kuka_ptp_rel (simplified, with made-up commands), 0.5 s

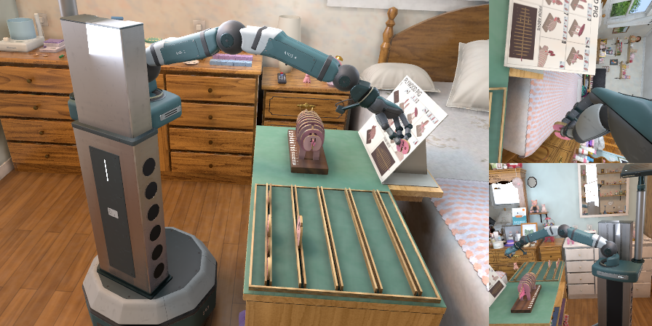R joints 80 62 46 14 -58, 187 -835 225, -41 -57 -71, 79 -61 3, 1, tips 14 40 125, 21 55 126, 4 56 125. Torso joints 591. Base. Camera -939 -925 706, 77 41 -49, 48 -88 3

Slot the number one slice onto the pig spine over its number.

PTP_REL {A1 -0.16, A2 -0.08, A3 0.18, A4 -0.12, A5 0.00}
GRIP(0.0)
SET_base({forward -77.5, left -9.6, turn_left 14.81})
